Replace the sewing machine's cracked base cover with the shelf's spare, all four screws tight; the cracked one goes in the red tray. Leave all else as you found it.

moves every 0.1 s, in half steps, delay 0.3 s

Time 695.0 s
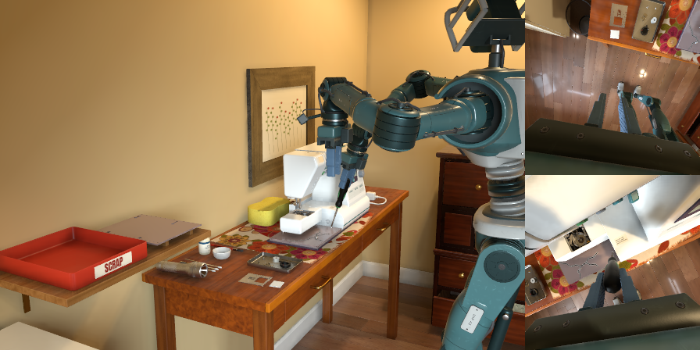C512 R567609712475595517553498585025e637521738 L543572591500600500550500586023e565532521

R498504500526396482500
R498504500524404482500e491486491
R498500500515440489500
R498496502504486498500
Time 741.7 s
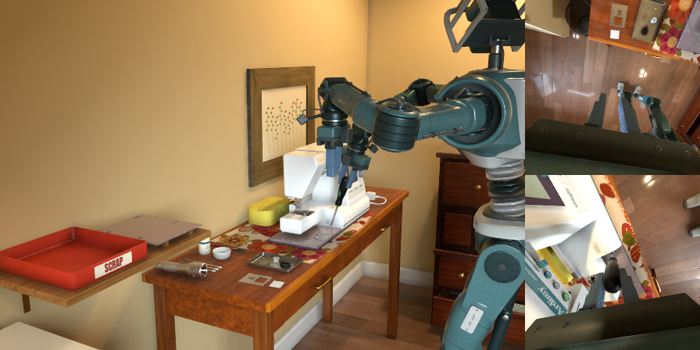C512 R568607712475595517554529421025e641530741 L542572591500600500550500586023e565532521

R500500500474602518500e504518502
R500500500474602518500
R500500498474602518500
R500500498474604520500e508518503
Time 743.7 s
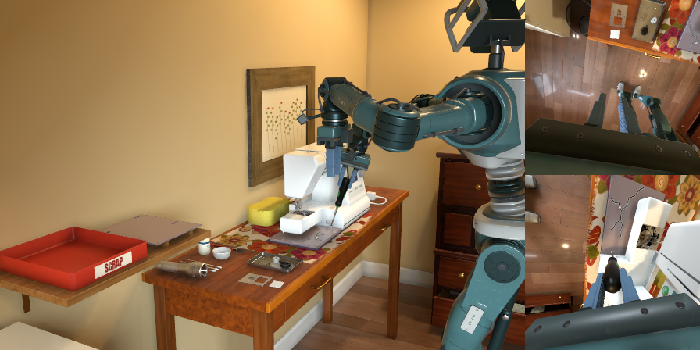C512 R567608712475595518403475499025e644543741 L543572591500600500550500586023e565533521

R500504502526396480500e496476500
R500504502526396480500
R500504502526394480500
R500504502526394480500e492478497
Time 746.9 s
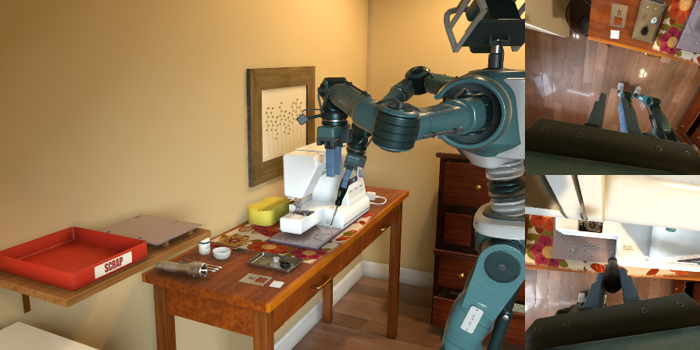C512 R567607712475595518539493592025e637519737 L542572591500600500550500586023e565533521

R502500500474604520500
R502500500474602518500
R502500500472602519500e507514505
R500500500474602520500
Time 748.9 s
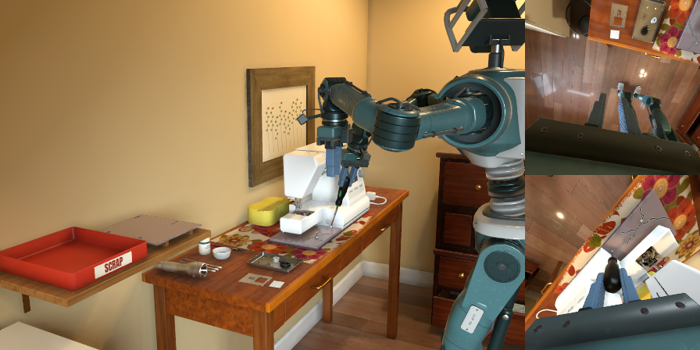C512 R567607712475595518408483464025e643538742 L542572591500600500550500586023e565532521

R498504500485560511500
R498506500
R498504500
hold
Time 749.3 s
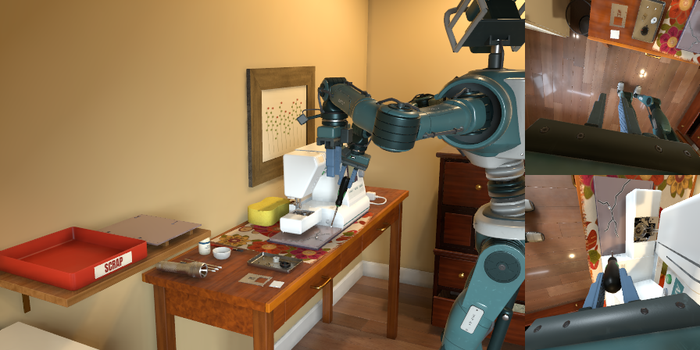C512 R567608712475595518413470539025e644544741 L542572591500600500550500587023e565533521

hold
R500504502509458493500
R500504500521414484500e494478501
R500504500526398482500
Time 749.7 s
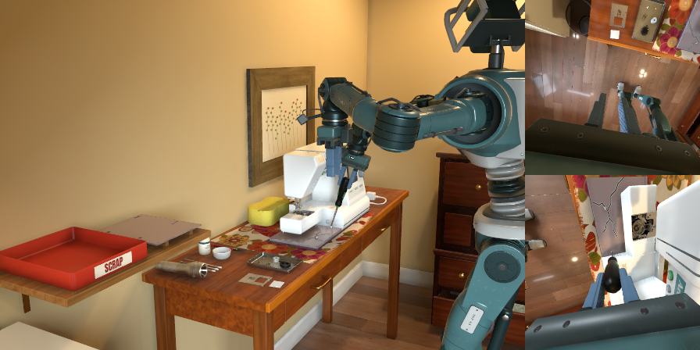C512 R567608712475595518413470539025e644544741 L542572591500600500550500586023e565533521

R500504500526396482500
R500504502526396482500
R500504502526396482500e494478499
R500504500526396480500
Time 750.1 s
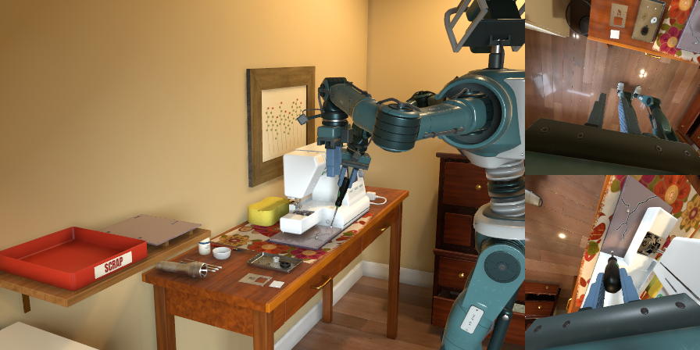C512 R567608712475595518407481469025e643539741 L543572591500600500550500586023e565533521

R500504500526396480500
R500504502526396482500e492478497
R500504502526396482500
R500504502526396480500
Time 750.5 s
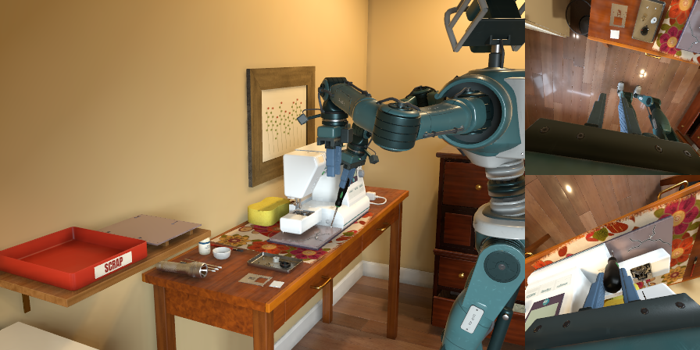C512 R567608712475595518455505411025e641535741 L542572591500600500550500586023e565532521

R498504500526396480500
R498504500526396480500e491480495
R500504502526396482500
R500504502526398482500
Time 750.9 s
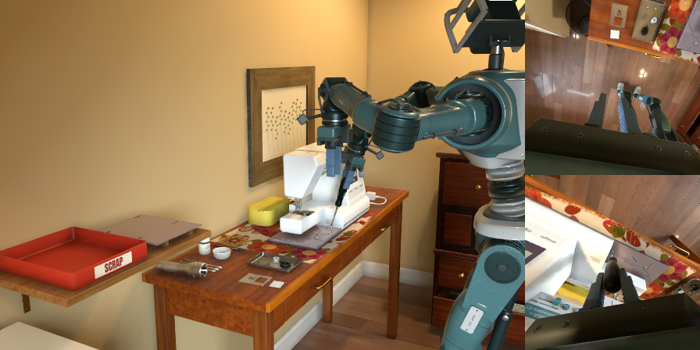C512 R567608712475595518531525408025e640530741 L543572591500600500550500586023e565533521

R500504502526398482500
R498504502526396480500e491478493
R498504500526396480500
R498504500526398482500
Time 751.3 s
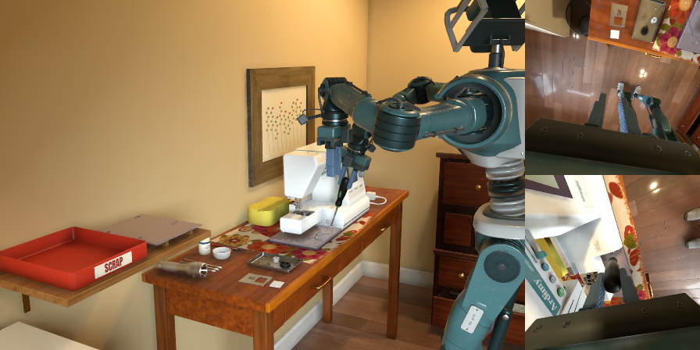C512 R568608712475595518583531454025e639527740 L543572591500600500550500586023e565532521

R498504500526398482500
R498504500526396482500
R498504500526396482500e491478491
R498504500526398482500
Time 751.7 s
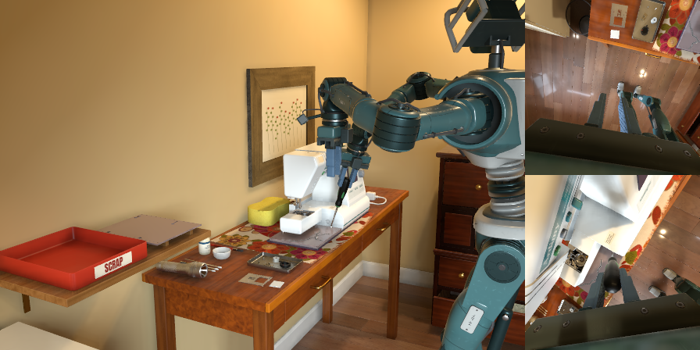C512 R567608712475595517590516541025e638522738 L543572591500600500550500586023e565533521

R498504500526398482500
R498504500526396482500
R498504500526396482500e500508502
R498504500526398482500
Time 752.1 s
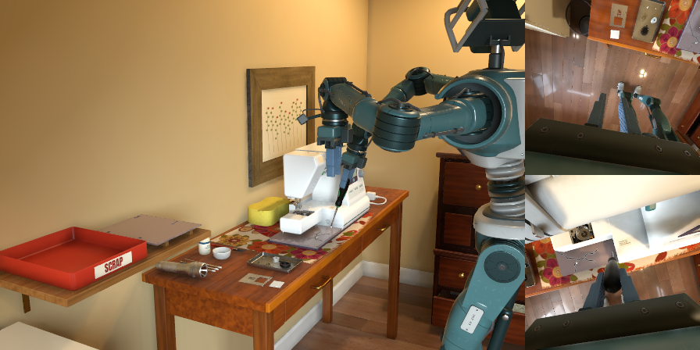C512 R567608712475595517545495589025e636519737 L543572591500600500550500586023e565533521

R498504502524404482500
R498500502515440489500
R500496500504486498500
R500496500491540509500
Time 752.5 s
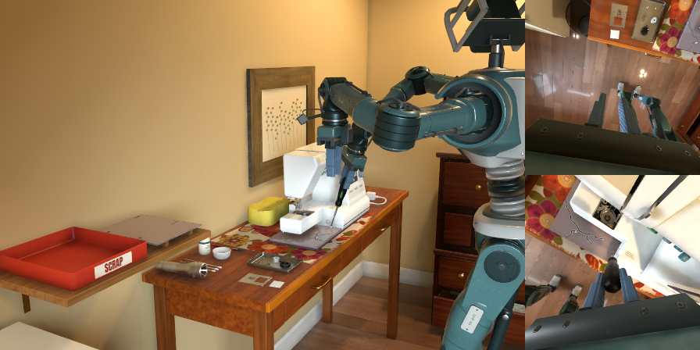C512 R567608712475595517469475592025e636518737 L543572591500600500550500586023e565532521

R500496500479582516500
R500498500474600518500
R500500500474602520500
R500500502474602520500
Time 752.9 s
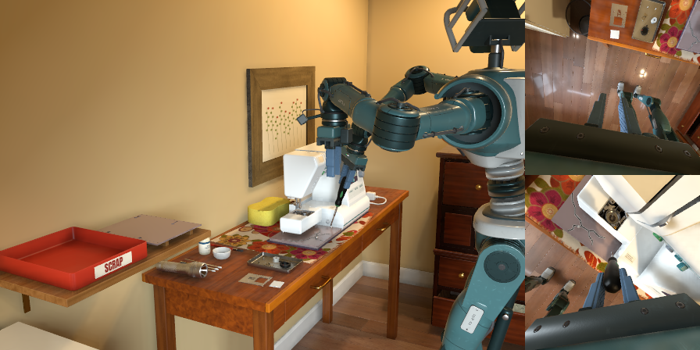C512 R567607712475595518482478596025e636519737 L542572591500600500550500586023e565532521

R500500500474602518500e507510505
R500498500474602518500
R500500500474602518500
R500500500474602520500
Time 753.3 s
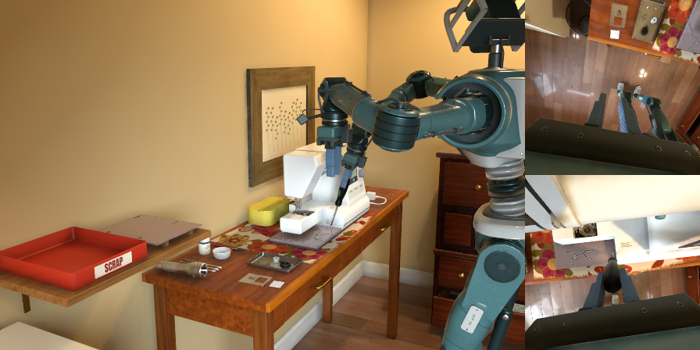C512 R567607712475595518548497587025e638522738 L542572591500600500550500586023e565532521

R502500500474602520500
R502500500472602521500e504514504
R500500500472604519500
R500500498474604518500
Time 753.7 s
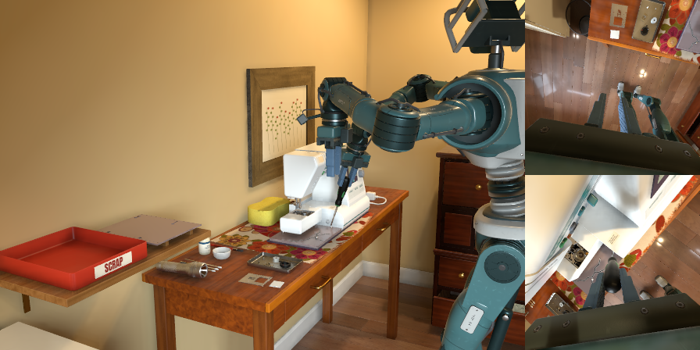C512 R567607712475595518596522518025e639526740 L542572591500600500550500587023e565533521

R502500500474602518500
R502500500474602520500
R500500500474604520500
R500500498474602518500e504518502
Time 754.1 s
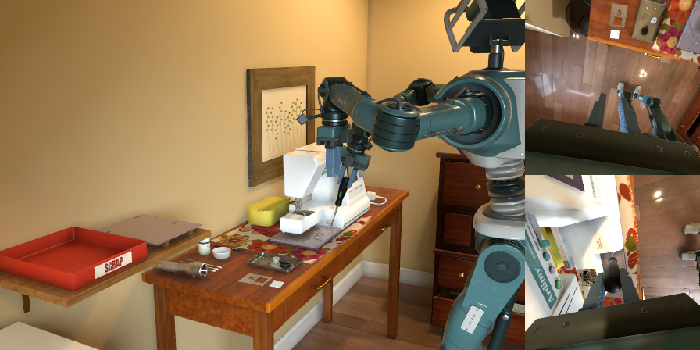C512 R567607712475595517576530442025e641530741 L542572591500600500550500586023e565532521

R500500498474602518500
R500500500474604518500
R500500500474604518500e504516502
R500500500474602518500
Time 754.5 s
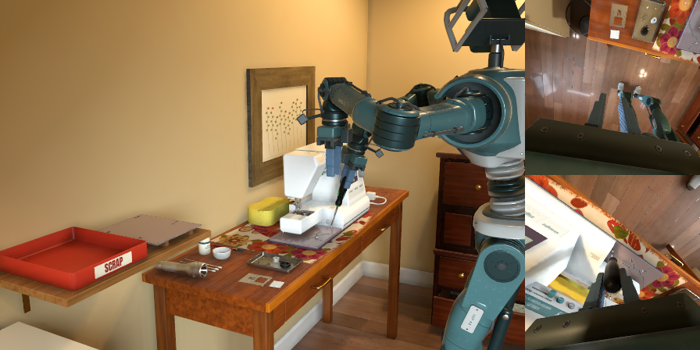C512 R567607712475595517508520402025e642534741 L542572591500600500550500587023e565532521

R500498498474602518500
R500498500474602518500
R500500500474602520500
R500500500474604518500e504518500
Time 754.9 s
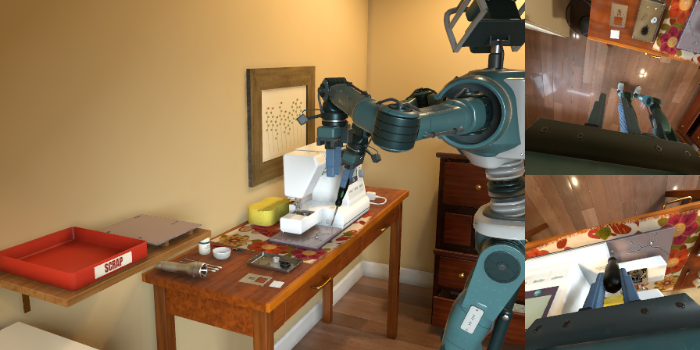C512 R567607712475595517435497424025e643539742 L542572591500600500550500587023e565533521

R500500498474604518500
R500500498474602518500
R500500500476596518500
R498504502485560511500
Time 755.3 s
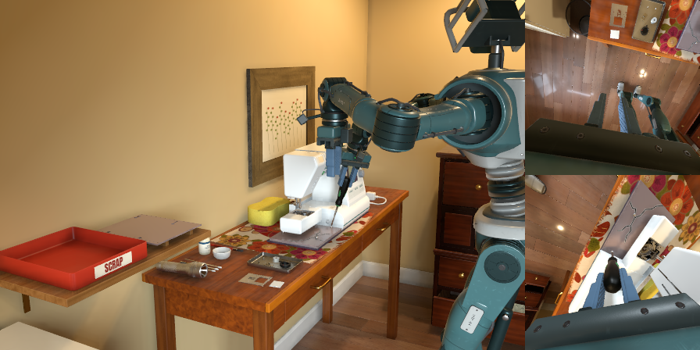C512 R567607712475595517404478484025e644543742 L542572591500600500550500586023e565533521

R498508500
R498504500500502500500
hold
hold
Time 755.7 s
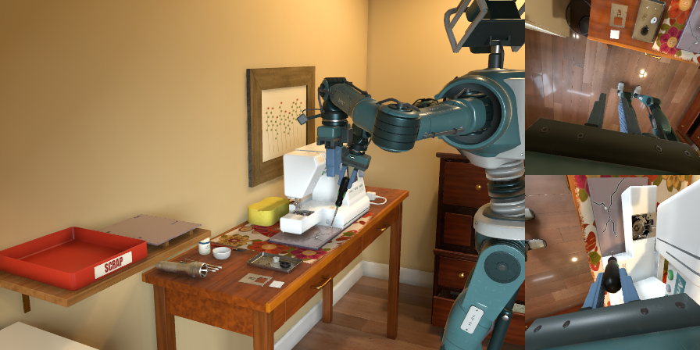C512 R567608712475595517413470539025e645548741 L542572591500600500550500586023e565533521

R500504500
R500504500502492498500
R500504500511456491500e494482501
R500504500521416484500
R500504500524398482500
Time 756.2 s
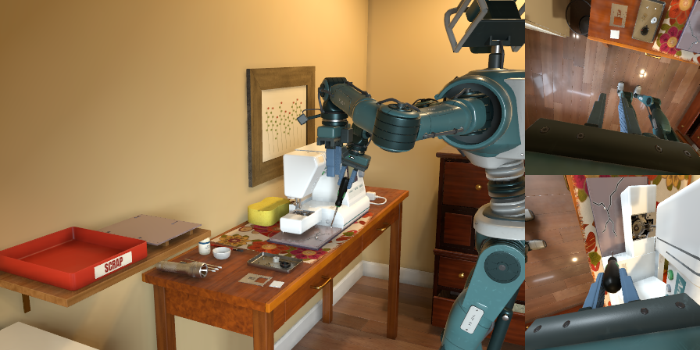C512 R567608712475595518412470538025e645548741 L543572591500600500550500586023e565533521

R500504500526396482500
R500504500526394480500
R500504500526394480500e494474501
R500504502526394480500
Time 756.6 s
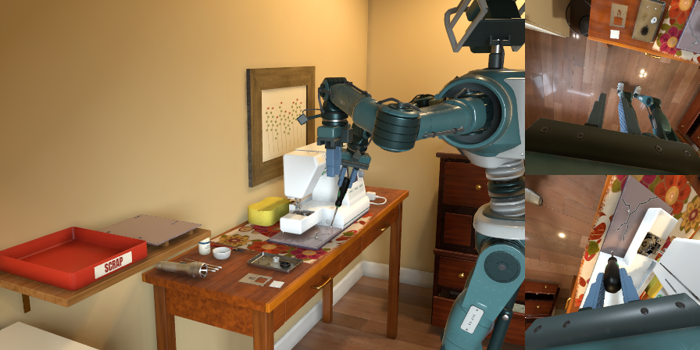C512 R567608712475595518405479478025e644544741 L543572591500600500550500586023e565532521

R500504502526394480500
R500504502526394482500
R500504500526394482500e494474499
R498504500526394480500
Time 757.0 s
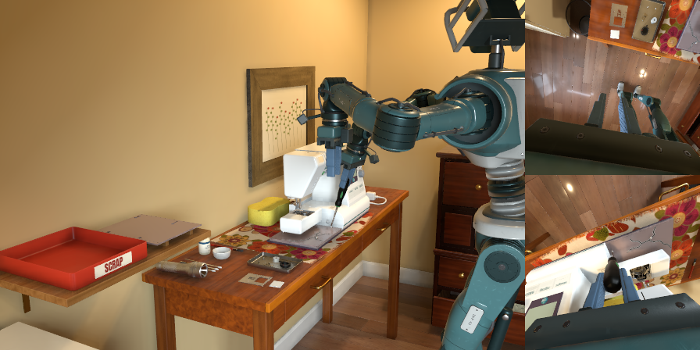C512 R567608712475595518457506410025e642537741 L543572591500600500550500586023e565532521

R498504500526394480500
R500504502526394482500
R500504502524400482500
R498500502519424486500
